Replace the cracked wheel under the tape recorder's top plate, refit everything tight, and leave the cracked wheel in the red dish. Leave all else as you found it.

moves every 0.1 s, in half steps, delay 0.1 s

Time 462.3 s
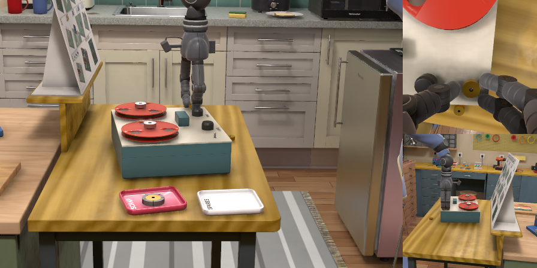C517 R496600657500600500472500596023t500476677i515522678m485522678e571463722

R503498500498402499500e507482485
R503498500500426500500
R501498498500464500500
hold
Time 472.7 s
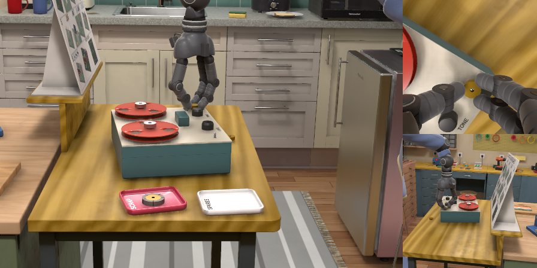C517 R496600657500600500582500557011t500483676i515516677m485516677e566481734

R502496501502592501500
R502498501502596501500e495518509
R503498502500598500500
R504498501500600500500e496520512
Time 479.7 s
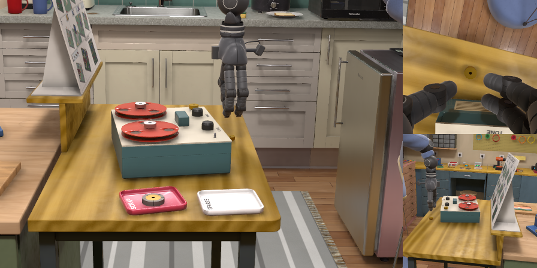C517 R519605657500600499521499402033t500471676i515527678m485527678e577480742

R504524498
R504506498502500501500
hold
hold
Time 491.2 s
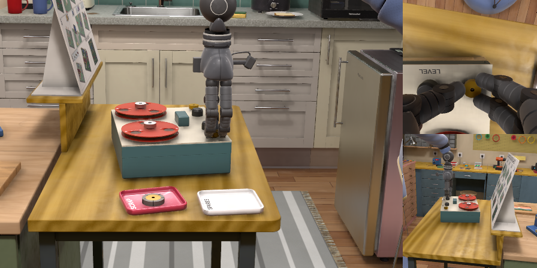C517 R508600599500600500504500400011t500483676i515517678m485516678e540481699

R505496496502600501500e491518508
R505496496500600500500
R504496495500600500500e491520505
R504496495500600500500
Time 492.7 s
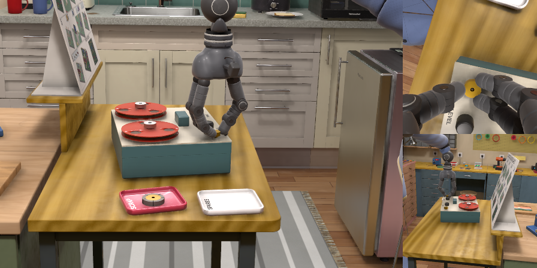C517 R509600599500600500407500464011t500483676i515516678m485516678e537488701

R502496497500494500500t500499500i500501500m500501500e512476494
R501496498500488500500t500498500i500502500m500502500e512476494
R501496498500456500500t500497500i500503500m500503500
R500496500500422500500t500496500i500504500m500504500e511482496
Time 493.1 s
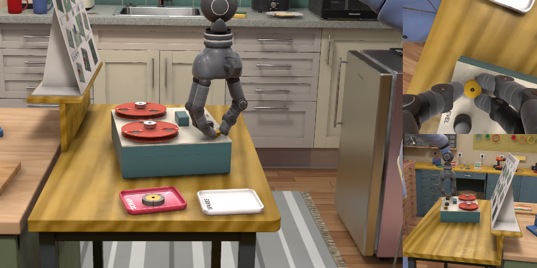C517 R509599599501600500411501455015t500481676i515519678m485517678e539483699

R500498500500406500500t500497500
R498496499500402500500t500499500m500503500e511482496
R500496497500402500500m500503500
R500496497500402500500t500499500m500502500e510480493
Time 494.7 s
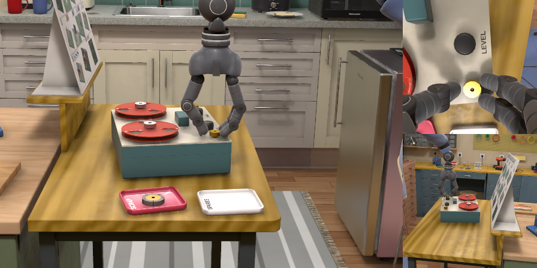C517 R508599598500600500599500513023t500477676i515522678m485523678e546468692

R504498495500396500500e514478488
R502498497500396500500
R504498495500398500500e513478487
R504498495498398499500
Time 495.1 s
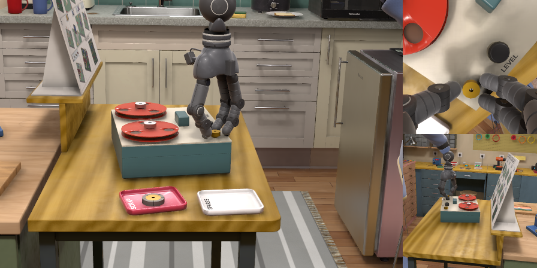C517 R508600598500600500564500577023t500477676i515522678m485523678e549464688

R502496497500398500500e514478485
R504498498500398500500
R504498498500398500500e515476484
R504498498498398499500
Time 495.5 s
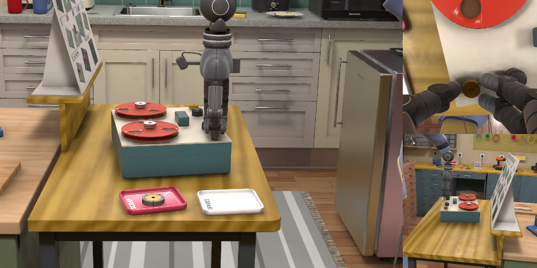C517 R509600598500600500495500600023t500477676i515522678m485523678e552459684

R504498498498398499500e516478482
R504498498500398500500
R504498501500396500500
R504498501500396500500e513480483
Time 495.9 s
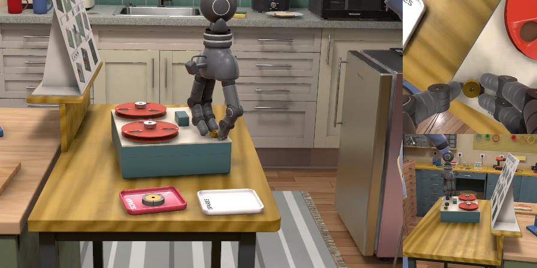C517 R509600598500600500429500570023t500477676i515522678m485523678e556453680

R502500501500398500500
R503500500500420500500
R501498498500460500500
R501496498
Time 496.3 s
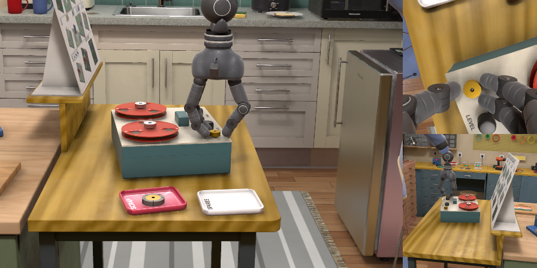C517 R509600598500600500401500514023t500477676i515522678m485523678e559449676

hold
R502498497500500500500
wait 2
R501498498500504500500t500504500i500495500m500495500e500500500
R501498498500506500500
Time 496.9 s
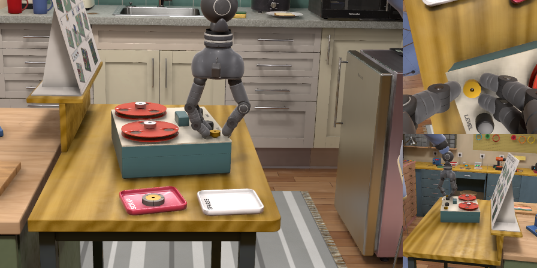C517 R509600598500600500401500513023t500477676i515522678m485523678e559449676

R502498497500508500500t500504500i500495500m500495500
R502498497500514500500t500501500i500495500m500494500
R501498496500544500500t500499500i500499500m500494500
R501498496500578500500t500502499i500498499m500499499
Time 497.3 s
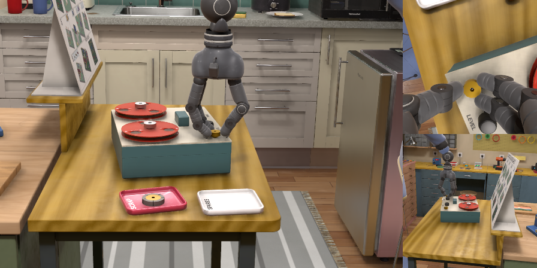C517 R509600598500600500403500523015t500480676i515518679m485517679e559449676

R501500496502596501500t500505498i500496498m500496498e483522519
R501500496502598501500t500509497i500494498m500494497
R501498496502600501500t500509497i500494498m500493497
R500498497500600500500i500493498e483524522
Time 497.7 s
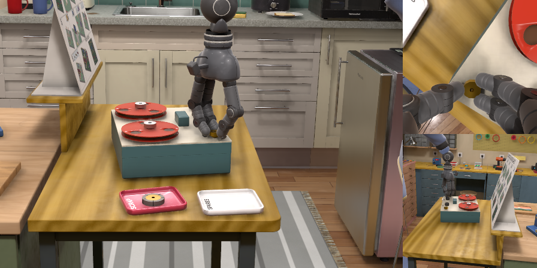C517 R509600598500600500439500579012t500482676i515516678m485516678e556453680

R500498497500600500500m500492497
R500496497500600500500
R500498497502600501500t500508497e481526518
R498498499502600501500
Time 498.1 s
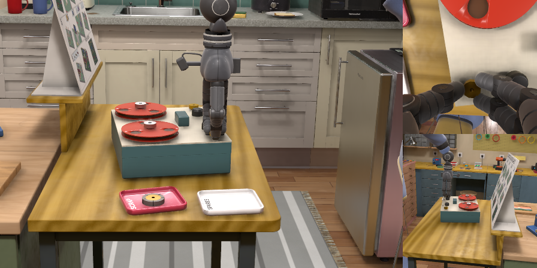C517 R508600598500600499506501600012t500482676i515516678m485516678e552458685

R498498499500600500500e485524516
R498498499500600500500
R498498499500598500500
R500498500502598501500e483524515
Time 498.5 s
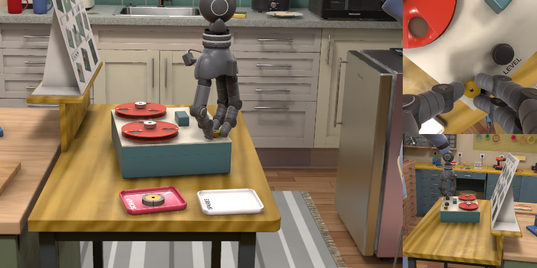C517 R508600598500600500571500571011t500482676i515516678m485516678e549463688

R500498500500600500500
R500498500501600498500e486524515
R502498501501600498500
R502498501502600501500e489522511
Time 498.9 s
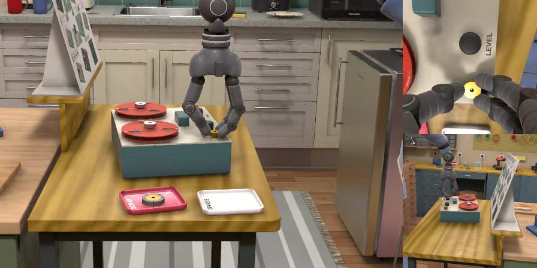C517 R508600598500600500600500507011t500482676i515516678m485516678e546468692

R502498501502600501500
R503498500500598500500e489524514
R503498500500600500500
R503496500500600500500
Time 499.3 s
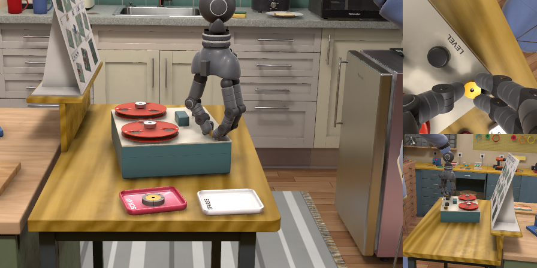C517 R508600599500600500579500439011t500482676i515516678m485516678e544473694

R503498500500600500500e489522511
R503498500500598500500
R504496498500600500500
R504498498501600498500e489524511
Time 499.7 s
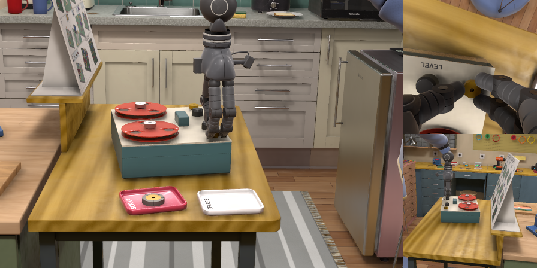C517 R508600599500600500519500402011t500482676i515516678m485516678e542477697

R504498498501600498500
R505496496502600501500e491518505
R505498496502600501500
R504498495500598500500i500493497m500493498e491520508
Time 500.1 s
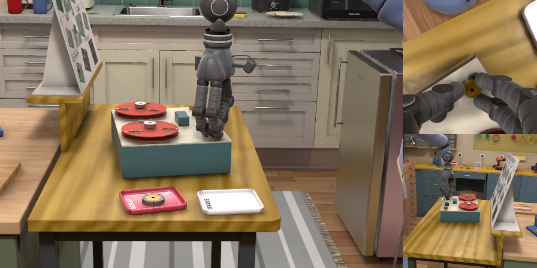C517 R509600599500600500449500414011t500482676i515516678m485516678e540482699

R502498497500598500500
R502496497500598500500
R502498497500568500500
R502498497500530500500e499504502
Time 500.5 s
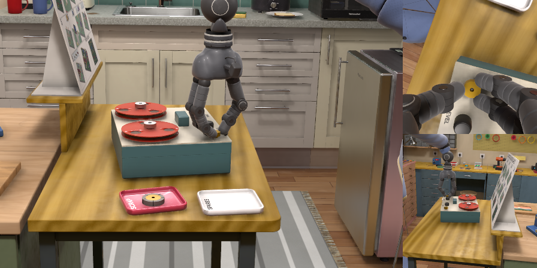C517 R509600599500600500406500466011t500482676i515516678m485516678e538486700

Rt500507498i500494498m500495498
hold
Rt500504499i500496499m500497499
R501498498500496500500t500502499i500498499m500498499e503496500
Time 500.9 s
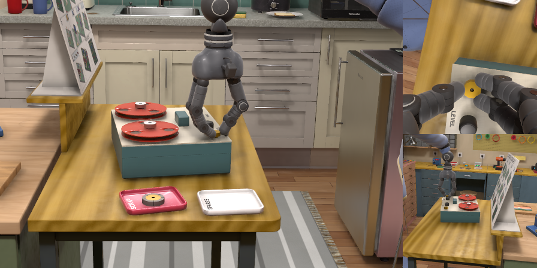C517 R509600599500600500404500472011t500482676i515516678m485516678e538486700

R501498498500494500500t500499500i500500499m500501500e508484496
R501498498500492500500t500498500i500502500m500502500e512478494
R501498498502490501500t500497500i500503500m500503500e511478496
R501496498500464500500t500497500i500503500m500504500e511480496
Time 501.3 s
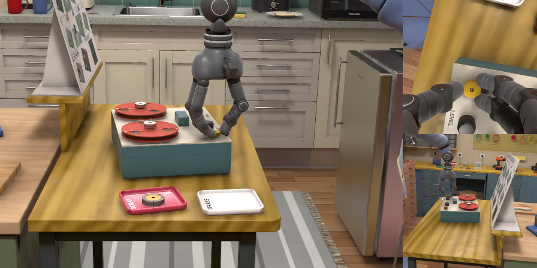C517 R509600599501600500405500468015t500480676i515518678m485518678e539483699

R501496498500428500500i500503500m500503500
R500496500500406500500m500503500e511482496
R500496500500400500500i500502500m500502500
R500496500500402500500t500499500e512480494
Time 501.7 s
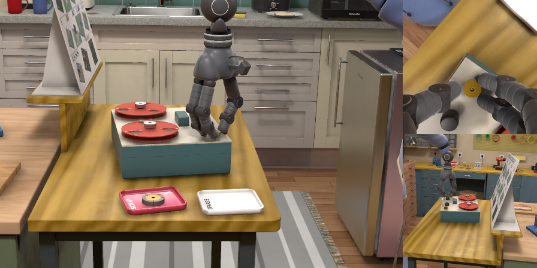C517 R509600599500600500434500425021t500478676i515521678m485521678e541478697

R500498497500404500500
R498498499500406500500i500501500e503496500
R500498497500406500500
R498498499500404500500
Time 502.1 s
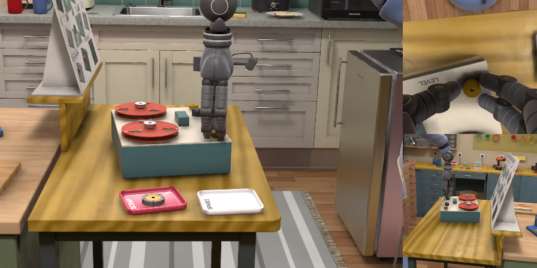C517 R508600599500600500497500400023t500477676i515522678m485522678e543475696

R500498497500402500500
R500498497500400500500e507482490
R501498496500400500500
R499496494500400500500e511478486
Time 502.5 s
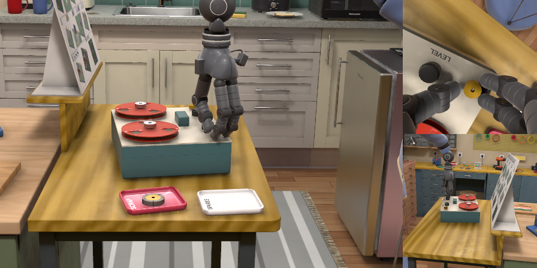C517 R508600599500600500564500423023t500477676i515522678m485522678e545472694

R501498496500400500500
R501496496500402500500e513478487
R501498496500402500500
R502498494500400500500e511478486
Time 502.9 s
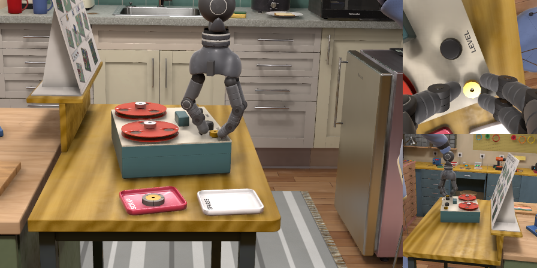C517 R508599599500600500599500483023t500477676i515522678m485522678e547467691

R501498496500400500500
R502496497500400500500e514478485
R504498495500398500500
R504498495500396500500e515478484
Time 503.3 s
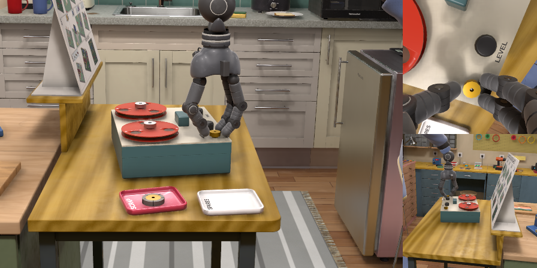C517 R508600598500600500585500553023t500477676i515522678m485522678e550462687

R504498495498396499500
R504498498500396500500e515478484
R504496498500396500500
R505498496500396500500e515476481
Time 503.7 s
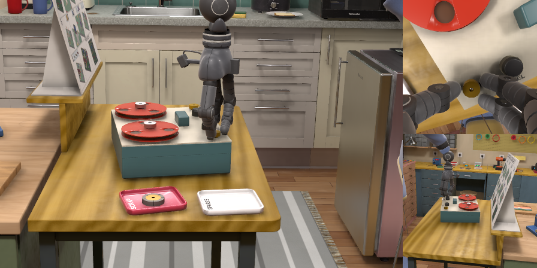C517 R508600598500600500525500597023t500477676i515522678m485522678e553457683

R504498498498396499500
R504498498500396500500e516478482
R503498500500396500500
R503498500500398500500e517478478
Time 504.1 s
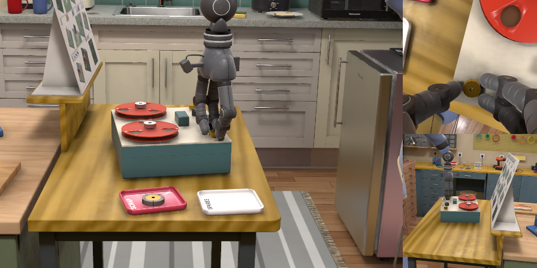C517 R509600598500600500452500587023t500477676i515522678m485522678e556452679

R503498500498398499500
R503498500500398500500e516480479
R503500500500404500500
R503500500500436500500
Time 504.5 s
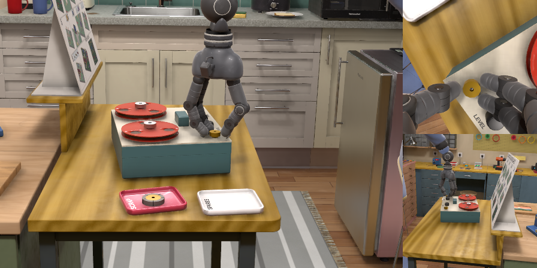C517 R509600598500600500405500532023t500477676i515522678m485522678e560448674

hold
R501498498500496500500
hold
Rt500503500i500497500m500496499
R502498497500502500500t500504500i500495500m500494499
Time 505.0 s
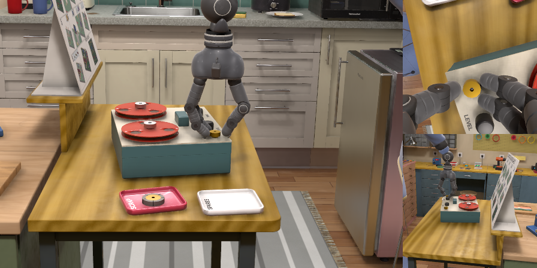C517 R509600598500600500401500513023t500477676i515522678m485522678e561446673

R502498497500506500500t500504500m500495500e500500497
R501498498500508500500t500504500i500495500m500496500e498500499
R502496497500512500500t500499500i500499500m500501500
R502498497500540500500t500503499i500498499m500498499
